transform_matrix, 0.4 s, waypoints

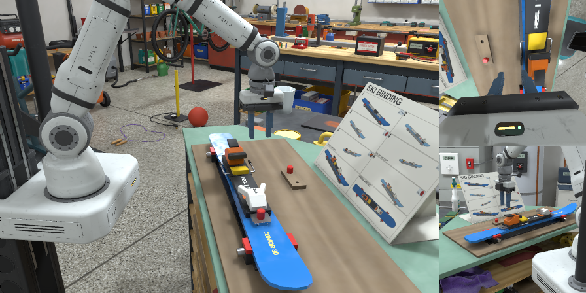R 537 160 1033, 0 -1 -100, -96 -28 0, 38. Camera 528 -809 1411, -10 91 -40, 99 11 0
matrix: 0.278 -0.960 0.000 0.537 -0.960 -0.278 -0.005 0.160 0.005 0.001 -1.000 1.033; gripper: 0.038

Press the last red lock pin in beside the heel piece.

matrix: 0.278 -0.961 0.005 0.627 -0.961 -0.278 -0.004 0.177 0.005 -0.003 -1.000 0.966
